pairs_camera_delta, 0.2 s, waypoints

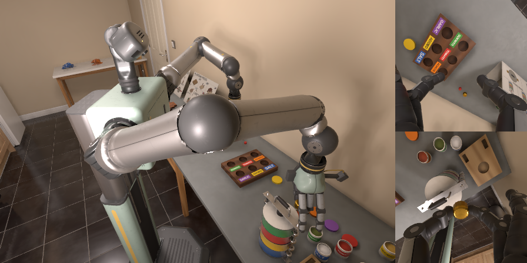R 308 215 640, 6 83 55, -3 55 -83, 19, tips 0 -20 144, 23 78 145, 0 17 146, -23 80 145. L 188 -29 1101, 7 84 54, -87 -22 45, 53, tips 0 36 145, 23 -101 131, 0 -35 146, -23 -103 129. Base. Camera 1665, -7 -83 -55

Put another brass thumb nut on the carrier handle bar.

R: position x=+1 y=+0 z=+0 rotation rx=+0.0 ry=+0.1 rz=+0.1 grip=-14 thumb thumb_x=+0 thumb_y=+30 thumb_z=-16 index index_x=+0 index_y=+0 index_z=+0 middle middle_x=+0 middle_y=-43 middle_z=-28 ring ring_x=+0 ring_y=+0 ring_z=+0 | L: position x=+9 y=+2 z=+15 grip=+1 thumb thumb_x=+0 thumb_y=+0 thumb_z=+0 index index_x=+0 index_y=-2 index_z=-2 middle middle_x=+0 middle_y=+0 middle_z=+0 ring ring_x=+0 ring_y=+1 ring_z=+0 | base forward=+1 left=+0 turn_left=-0.1
